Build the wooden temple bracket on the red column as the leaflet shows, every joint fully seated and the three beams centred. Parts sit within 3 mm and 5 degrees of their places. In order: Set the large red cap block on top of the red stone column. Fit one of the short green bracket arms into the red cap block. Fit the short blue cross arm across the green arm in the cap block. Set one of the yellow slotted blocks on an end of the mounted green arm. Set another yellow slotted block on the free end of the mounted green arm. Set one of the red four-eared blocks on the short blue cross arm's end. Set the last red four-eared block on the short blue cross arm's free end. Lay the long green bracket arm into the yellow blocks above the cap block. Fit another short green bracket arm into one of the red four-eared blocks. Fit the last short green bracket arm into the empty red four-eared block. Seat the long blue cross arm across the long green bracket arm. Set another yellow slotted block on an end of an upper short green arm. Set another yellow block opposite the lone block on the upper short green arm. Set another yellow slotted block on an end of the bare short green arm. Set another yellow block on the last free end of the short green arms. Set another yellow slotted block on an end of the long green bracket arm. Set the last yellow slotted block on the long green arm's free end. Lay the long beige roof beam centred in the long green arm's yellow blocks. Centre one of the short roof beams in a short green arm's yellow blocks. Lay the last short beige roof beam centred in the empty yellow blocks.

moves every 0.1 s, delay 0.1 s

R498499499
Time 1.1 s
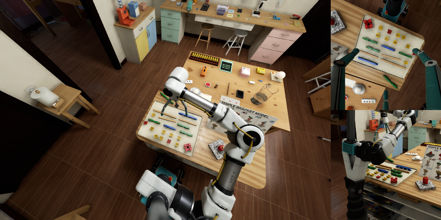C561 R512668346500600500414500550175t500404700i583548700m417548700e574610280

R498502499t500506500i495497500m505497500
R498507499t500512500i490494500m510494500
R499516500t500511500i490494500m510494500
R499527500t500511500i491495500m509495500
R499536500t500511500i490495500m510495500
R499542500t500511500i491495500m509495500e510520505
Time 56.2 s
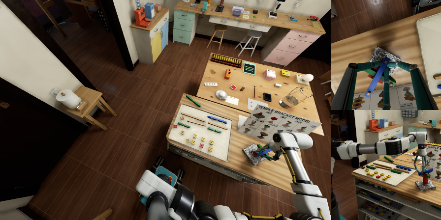C561 R672720278503600492463509593012t500481700i509505698m496505697e630643200

Rt500499500i500501500m498501500
Rt500499500i501501500m497501500
Rt500498500i503501500m496501501
Rt500496499i506503500m492503501
Rt500497500i507504501m486505503
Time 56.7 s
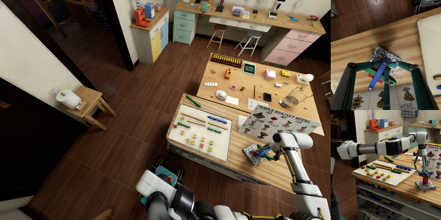C561 R671720278503600492463509592017t500477700i511507698m494506697e630643200

Rt500499500i506503501m484506503
Rt500503500m485506503
R499500499m487506503
R499498499i501501500m488505503
R500495499m489505503
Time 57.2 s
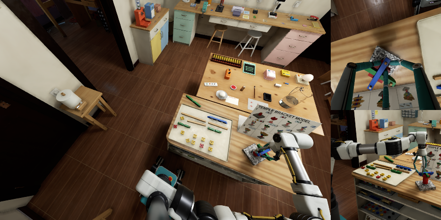C561 R672719278504600492463509592030t500478699i518510699m482510698e630643200

R500486499502500501500m489505503
R500477499505500502500m490504503
R500473499507500503500
R499473499507500503500e499495490
R499482499505500502500m504498499e500495494
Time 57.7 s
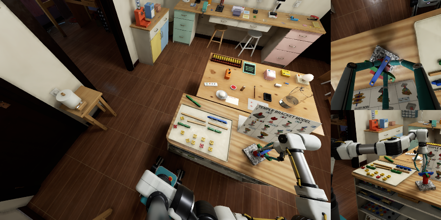C561 R672713278502600497462504593037t500478699i519511699m472515701e629643198

Rm508497498
R498495500m508497498
hold
hold
hold
hold
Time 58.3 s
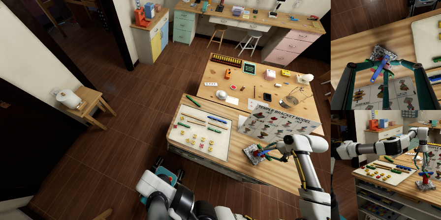C561 R671710278500600500462500593031t500478699i519511699m481511699e629641196

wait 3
R491498502500498500500t500494500i506503500m495503500
R482498505500495500500
R465499511500490500500
R450500516500485500500
R438502520500482500500
R431504522500480500500e501499505
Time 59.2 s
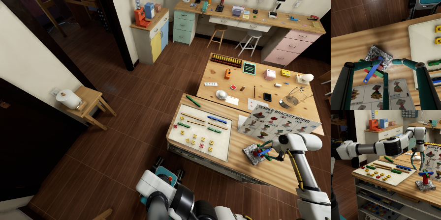C561 R661711282500600500453500588043t500472699i524514699m476514699e629642195

R429510522500479500500e501498509
R428516522500479501500e501497512
R429522522500479501500
R430526522500479501500
R431528521500479501500
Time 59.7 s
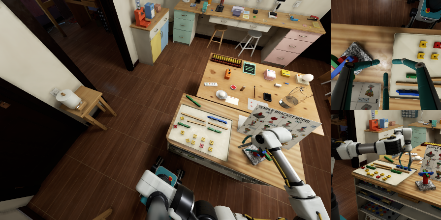C561 R638715290501600500433500574043t500472699i524514699m476514699e629641198

R431529522500479501500
R430529522500480501500e500503532
R432529522500480500500e499502535
R436529520500482500500e498503536
R445528517501484500500e497506534
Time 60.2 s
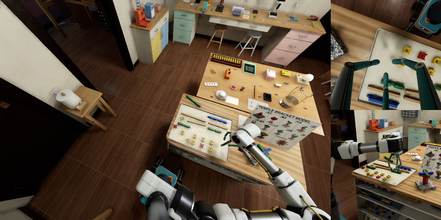C561 R610727300501600500414501551043t500472699i524514699m476514699e629642213

R459525512500488501500
R474519507501492501500
R486511503
hold
R497501500
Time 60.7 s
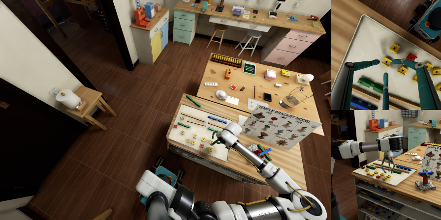C561 R597736303500600500408500539043t500472699i524514699m476514699e629644219

R498500500500500500500
hold
hold
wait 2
R499502500
R499506500
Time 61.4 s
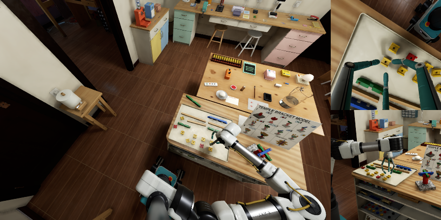C561 R597736303500600500408500539043t500472699i524514699m476514699e629644220

R499514500
R499521500
R499524500
R499523500
R499518500
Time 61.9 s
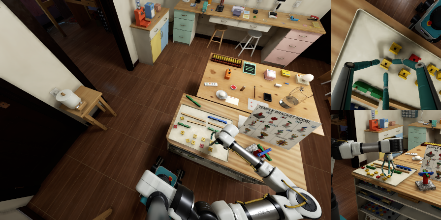C561 R597744304500600500408500539043t500472699i524514699m476514699e629647221

R499511500
hold
hold
hold
Rt500503500i498499500m502499500
Rt500508500i493496500m507496500
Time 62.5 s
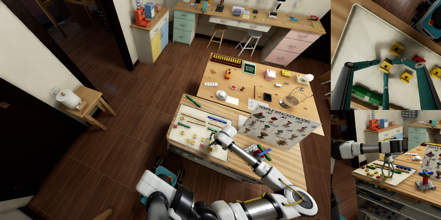C561 R597747304500600500408500539043t500472699i524514699m476514699e629649221

Rt500501500i499499500m501499500
Rt500505498i493496498m507496498
Rt500505498i493496498m507496498
hold
Rt500503500i493498499m507497499
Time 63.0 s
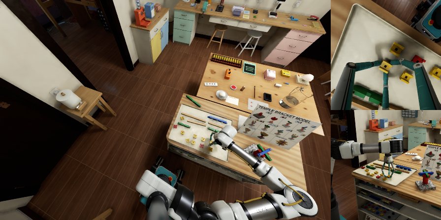C561 R597747304500600500408500539031t500479698i520510699m480510699e629649221

Rm507498498
hold
Ri493498498m507498498
hold
Rm507499498
Ri493499498
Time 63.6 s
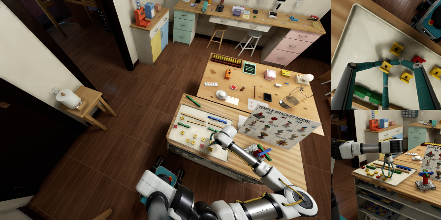C561 R597747304500600500408500539030t500480698i520510699m481510699e629649221

Ri492499498
R499496500
R498492500t500501500m508498498
R498482500
R498472499m508499498e500486494
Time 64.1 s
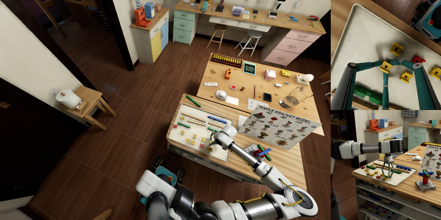C561 R597746304500600500408500539030t500481699i519511699m480511699e629649221

R499469499
R499472499
R499481500i493499498
R499489500
Ri492499498
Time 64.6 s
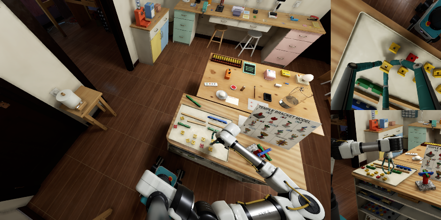C561 R597737304500600500408500538030t500481699i520511699m481511699e629644220

hold
hold
hold
R504496499500501500500
R512492498500503500500
R526485495500508500500
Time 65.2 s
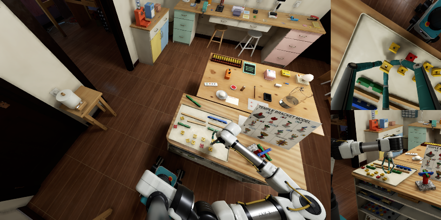C561 R598735304500600500408500539030t500481699i519511699m481511699e629644219

R539479493500512500500i492499498
R550474491500515500500
R557470490500517500500m507499499e502495473
R561469489500518500500e501494476
R563468489500518500500t500500499m508499498e500492480
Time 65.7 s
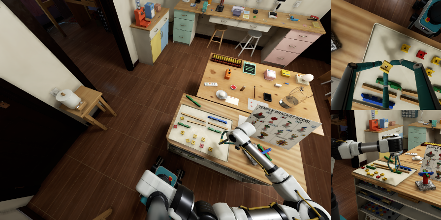C561 R616726301499600500417499556030t500481699i519511699m480511699e630642210

R563468489500518500500m509499498
R564468489500518500500t500502499i494496498m506496498
R563468489500519500500t500502500
R564469489500519500500
R564472489500519500500i494499499m507498499
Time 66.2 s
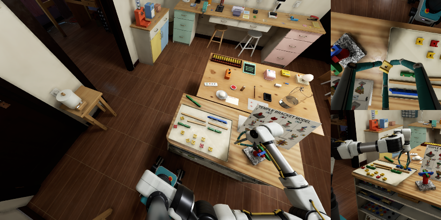C561 R641715297498600501433499574030t500480698i519510699m480510699e630640205

R565477488500519500500m507499499e500494505
R567484488499519499500
R566491488500519499500
R560497489500518499500
R551503490500515499500
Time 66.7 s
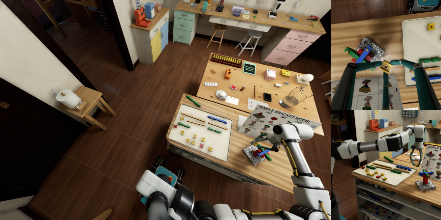C561 R664709293498600501452498587030t500481698i520511699m481511699e629639206

R536506493500511499500
R521506496
R510504498
hold
hold
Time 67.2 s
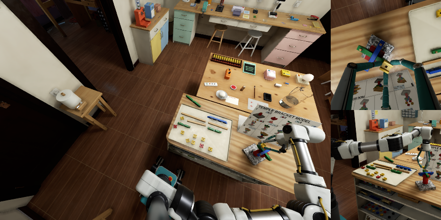C561 R676712291498600501462499593030t500481698i520511699m481511699e629640210

hold
hold
R497500500501501499500
R497501500m507498498
hold
Ri493499498
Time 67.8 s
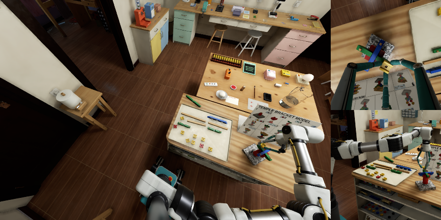C561 R676712291499600502463498593030t500481698i520511699m481511699e629640210

R498500499
R498501499
R498502499
R498502499
R498502500
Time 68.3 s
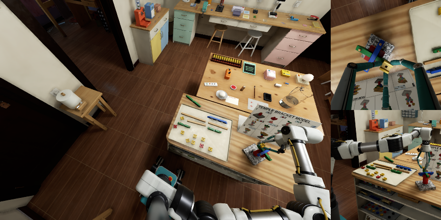C561 R676714291499600502463498593030t500481698i520511699m481511699e629641209

R498502500
hold
hold
Rm507499498
hold
hold
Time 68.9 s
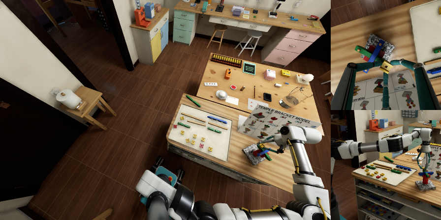C561 R676714291499600502463498593030t500481698i519511699m481511699e629641209

R499499499
R499500499
R499501499
R499502499
R498501499500498500500
R498500499500496500500i495499499m505499499
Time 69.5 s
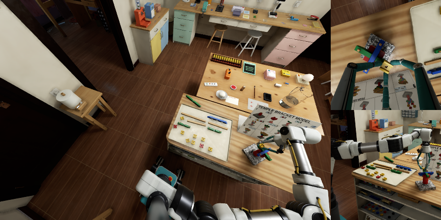C561 R676715291499600502463498593030t500481698i520511699m481511699e629642209

Rt500501500i498500500m502500500
Rt500499500i501500500m499500500
Rt500498500i501501500m499501500
Rt500497500i502501500m499501500
Rt500497500i502501500m498501500
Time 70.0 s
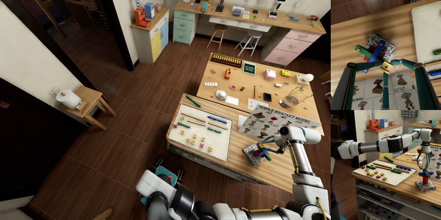C561 R676716291499600502460498592034t500479698i521512699m479512699e629642209

Rt500497500i502501500m497502500
Rt500496501i501501500
Rt500496501i501501500
hold
Rt500498500
R498496499
R498493499
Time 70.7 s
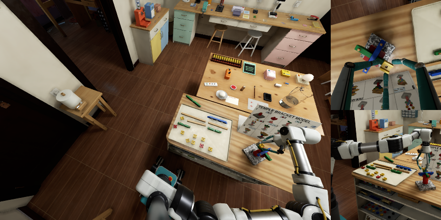C561 R676716291499600502460498592042t500473699i524513699m476514700e629642209

R498486500e499493505
R498479500499499499500
R498476500
R498478500498500499500
R498485499
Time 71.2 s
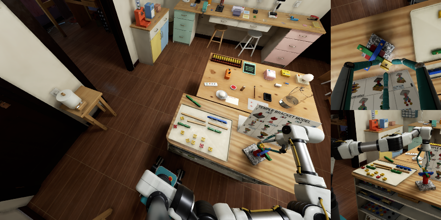C561 R676710291500600501459499591043t500472699i524513699m476514700e629639210

hold
hold
hold
hold
R491498500500498500500
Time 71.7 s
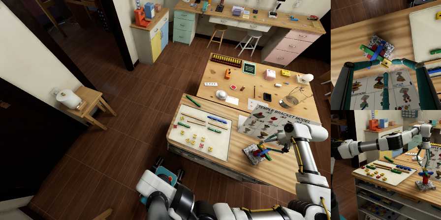C561 R676708290500600500460500592043t500472699i524513699m476514700e629638210

R482499500500496500500
R466499499500491500500
R451499499500488500500
R439500498500484500500
R431501499500483500500
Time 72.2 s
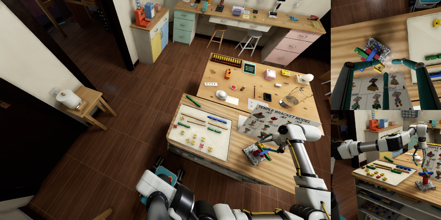C561 R664708291500600500450500587043t500472699i524513699m476514700e629639205

R428506498500482500500
R427512498500482501500
R428518498500482501500
R429523498500482501500
R430527498500482501500e501501496
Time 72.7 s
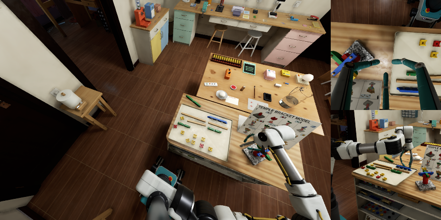C561 R637713291501600500431500572043t500472699i524513699m476514700e629642199

R430528498500482501500
R430528499500483501500
R430529498500483501500
R430529498500483501500
R432529498500483500500
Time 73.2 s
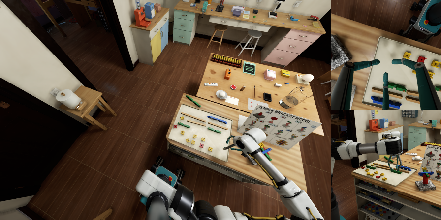C561 R614723290501600500417501556043t500472699i524513699m476514700e630642200

R437529499500484500500e501504520
R446528499500486500500
R461524499500490501500
R475518499500494501500
R487511499
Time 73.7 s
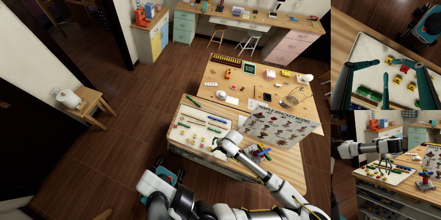C561 R593735290501600500408501539043t500472699i524513699m476514700e630644209

hold
R497501499
hold
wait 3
R499502500
R499507500
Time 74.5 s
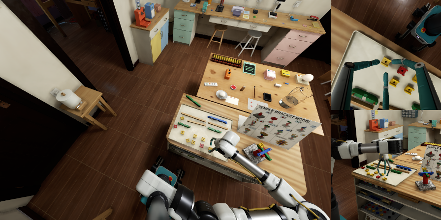C561 R591736290500600500408500539043t500472699i524513699m476514700e630645210

R498515500
R498522501
R498525501
R499523501
R499518500
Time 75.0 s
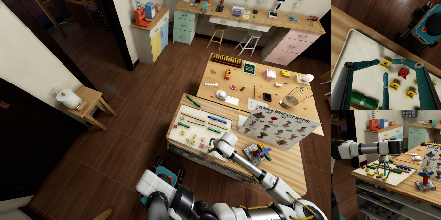C561 R591743291500600500408500538043t500472699i524513699m476514700e631649211

R499511499
R498506499
hold
hold
Rt500502500i498499500m502499500
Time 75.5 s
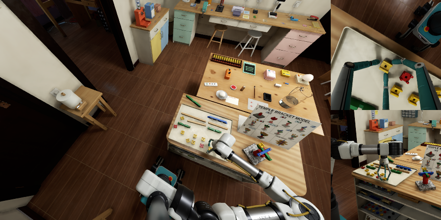C561 R591747290500600500408500539043t500472699i524513699m476514700e631650212

Rt500508500i493496500m507496500
Rt500501500i499500500m502499500
Rt500504499i494497498m507496498
Rt500503499i493497498
Rt500505499i493496498m507496498
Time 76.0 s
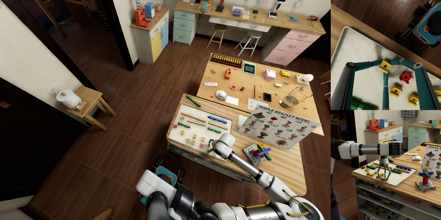C561 R591747290500600500408500539032t500478699i520511699m480511699e631650212

hold
hold
R499496500t500501500i493498499
R499491500m507499499
R499481500i493499499
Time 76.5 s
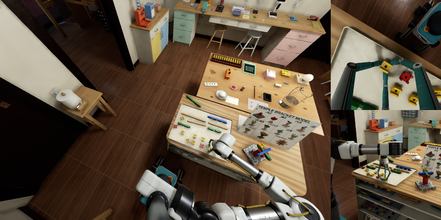C561 R591747290500600500408500539030t500479699i520510699m481510699e631650211

R499472499m507499498e499487495
R498469499i492499498
R499472499
R498481500
R499489500m508499498
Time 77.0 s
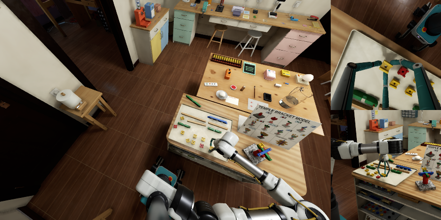C561 R591738290500600500408500539030t500479699i519510699m481510699e630646210

hold
hold
hold
Rm507500499
hold
Ri492499498m508499498
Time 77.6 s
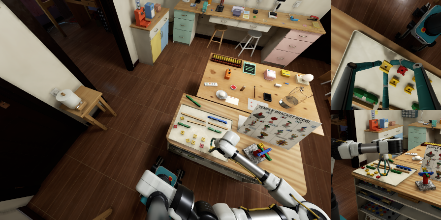C561 R591736290500600500408500539030t500479699i520510699m481510699e630645210

R502497499t500501499i494498498m506497498
R508494497500502500500
R521487495500505500500
R536479491500509500500
R550472488500512500500
